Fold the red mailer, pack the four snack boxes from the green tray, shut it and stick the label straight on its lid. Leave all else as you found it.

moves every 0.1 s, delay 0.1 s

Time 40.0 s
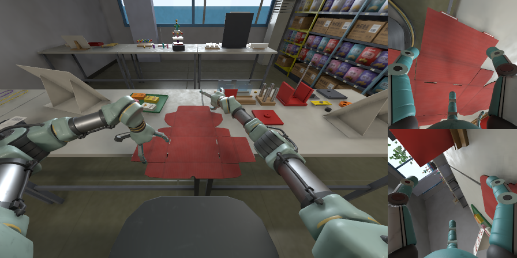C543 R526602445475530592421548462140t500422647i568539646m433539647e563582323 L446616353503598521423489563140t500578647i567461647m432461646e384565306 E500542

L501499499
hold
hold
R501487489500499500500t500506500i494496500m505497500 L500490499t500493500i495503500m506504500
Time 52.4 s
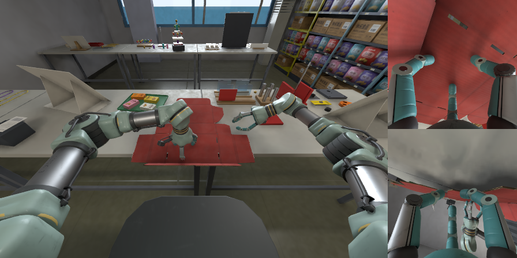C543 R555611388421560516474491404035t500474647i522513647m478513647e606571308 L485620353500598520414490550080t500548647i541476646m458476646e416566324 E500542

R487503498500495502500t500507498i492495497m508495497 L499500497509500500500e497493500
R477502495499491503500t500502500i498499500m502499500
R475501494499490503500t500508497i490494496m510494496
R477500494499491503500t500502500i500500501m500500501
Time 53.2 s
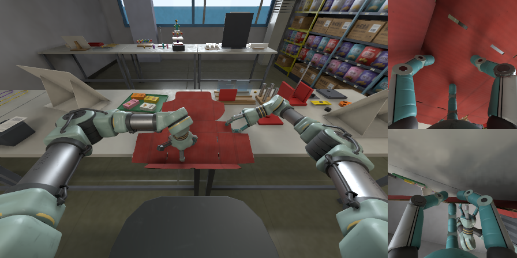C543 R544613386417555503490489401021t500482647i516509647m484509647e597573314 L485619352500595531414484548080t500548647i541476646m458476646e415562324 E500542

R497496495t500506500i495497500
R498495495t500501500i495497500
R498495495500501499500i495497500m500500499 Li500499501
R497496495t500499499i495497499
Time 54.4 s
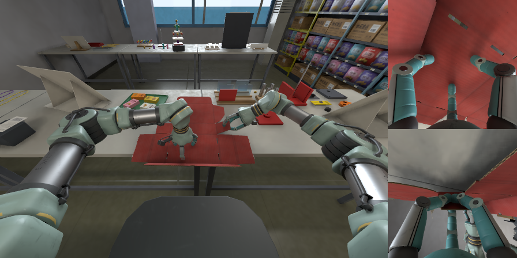C543 R539611383430570513466483407000t500491644i504500644m491504645e606569310 L485620353500599514414493550080t500548646i542476647m459475646e417562325 E500542

R479498502500508479500 L498512502490500501500
R479494499501503480500 L498514501494500501500
R479490496501499481500t500525482i468484469m532482470 L498516499m499502501
R479489494501498483500 L498518499498500501500i498498501
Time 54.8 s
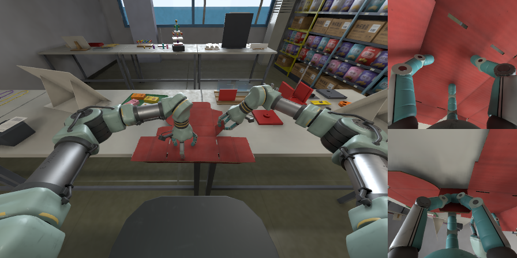C543 R534611384453586519451493413000t500492644i505500644m492504645e601560314 L485621354500600500414500551080t500548646i543476646m459476646e420562326 E500542

R482490490500499488500i467485468m532482469
R485492485499502493500 L498518499m498502502
R487493481498505497500 Lt500500501i497498501
R487495478497507499500
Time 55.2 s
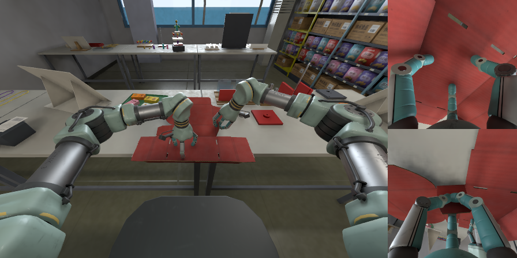C542 R529609382469593520450502413000t500491644i505498644m492504645e595553319 L485621355500600499414501551081t500548646i543476646m459476646e420562326 E500542

R488498476496509501500 Lm497502502
R488500475495511502500 Li495497502
R488504476494514503500t500527481i467487469 Lm496502503
R487507477494516504500
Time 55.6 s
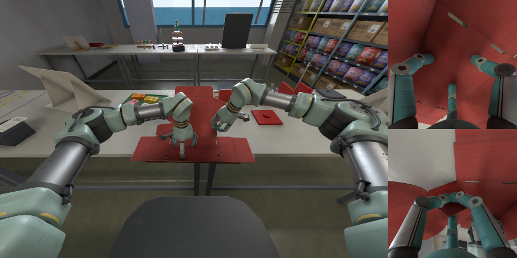C542 R527608375473594522440502420001t500490645i505497643m492505645e596552318 L485621355500600500414501551080t500548646i544477646m460476646e420562326 E500542

R488510478493517503500i467488470 Li494497502m495502503
R488512479493516502500 L497519499499499501500m495501502
R488512483494514496500 Li494496501
R488510487496512489500 Lm494501502
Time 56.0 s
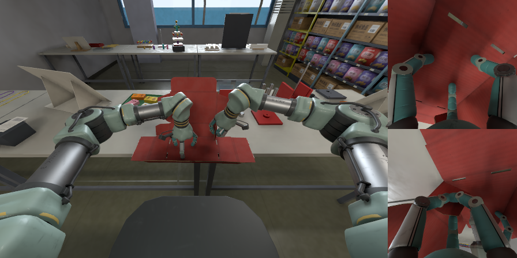C542 R524610369476594523424496435002t500489645i505496642m493506645e597553318 L485621355501600499414501551080t500548647i543477647m460476647e420563327 E500542

R488508490498510484500
R489508491498509483500 Lt500499501i493496501
R490509492498508485500 Lm493501502
R492510493498506489500m529481470
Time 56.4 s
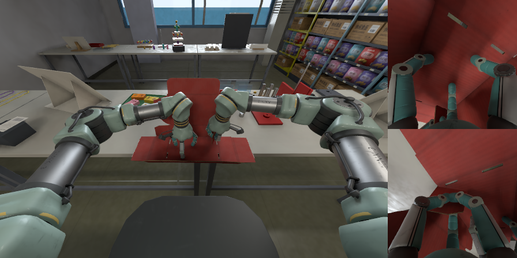C542 R522613366496597524415509448001t500489645i505496643m494505644e587549323 L485621355501600499414501551080t500548647i543476647m460476647e420563327 E500542

R494513495498503493500 L498519499m493501501
R496516496 Li492496500
Lm492501501
R498514498
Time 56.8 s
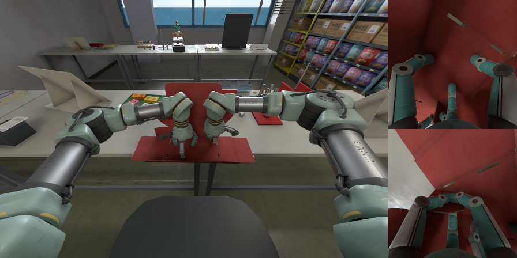C542 R521615365508597524414519453000t500489645i505496642m494504643e580547326 L485621355501600500414501552080t500548647i543476647m460476647e421563327 E500542

R498513498m529483472
Li494498501m492501501
Lt500501500i495499501
R498513498t500526483i470489474m527485476 Li495500501m491501501
R498517498t500521488i475492482m522488483
R498522498t500516491i480495487m516491488
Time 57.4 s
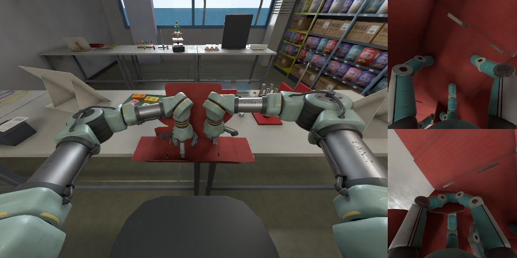C542 R521616366508597524414519453000t500489645i505496642m494503643e580547326 L485621356501600500414501552080t500548647i540474646m459476646e421563328 E500542

R499526498t500514493i483497491m513493492 Li496500501
R499527499t500512494i486498493m511496494e498515501 Lt500499500m490500501
R499523500t500510495i488499494m510497495e497511501 Li496501501
R499519500t500509496i489499495m509498496
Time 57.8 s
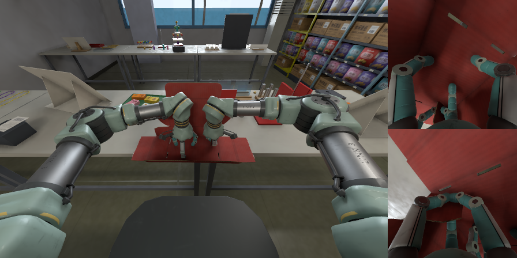C542 R521620365508597523414518453001t500488645i505497643m492502643e580550326 L485621356501600500414501552080t500548647i540474646m459476646e421563327 E500542

R499515499499499501500t500508497i490500496m508498497 Li497501501
R500516499500498503500m507498497 Li497502502m490500502
R501516499502497508500t500507497i491500496 Li498502502
R501515499505496513500i492500497 Lm490500502
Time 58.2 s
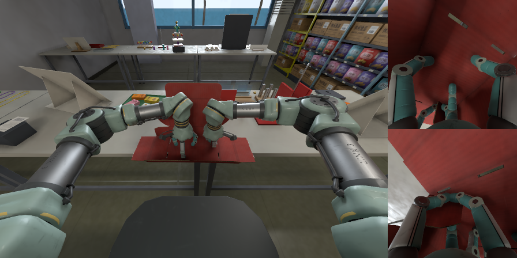C542 R521622366506597525414518453001t500488645i505498643m492502643e581551326 L485621356501600499414501551080t500548646i540475646m459477646e421563328 E500542

R502515498506495516500i492500497m507498498
R501515498507495517500t500506498i492500497 Li499502502
R501515498507494517500 Lm489499501
R500515498507495516500 Li500502501
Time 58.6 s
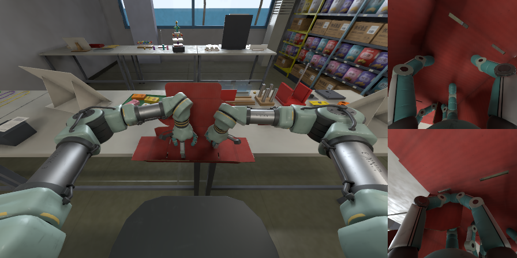C542 R521621365489593534414508450001t500489644i505499644m490504645e592557321 L485621356501600499414501551079t500549646i540475647m459477646e420563328 E500542

R499515498503496512500 Lm489498501
R498514499500498506500 Lt500498500
Rt500505499i493499497 Lt500497501m488498502
Li501502502m488497502
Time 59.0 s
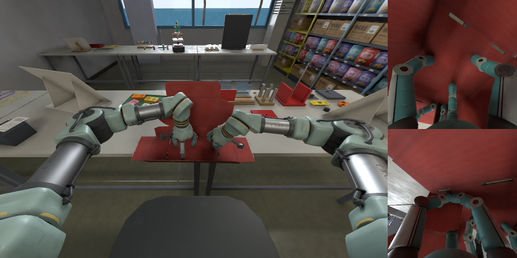C542 R522621365474587541416500446002t500489644i504499644m489505646e601563316 L485621356501600499414501551079t500549646i540476646m459477646e420563328 E500542

hold
Rt500508497i490497494m512495492 L497518500t500501500i505500501m484495500
Rt500517491i479491484m523488483 L497512500499500501500t500502500i506500501m483495500
Rt500526483i469485470m533482469 L497505500500500501500t500495500i498504501m497501501
Rt500526482i468484469m534481468 L496498500i496504500m503501500
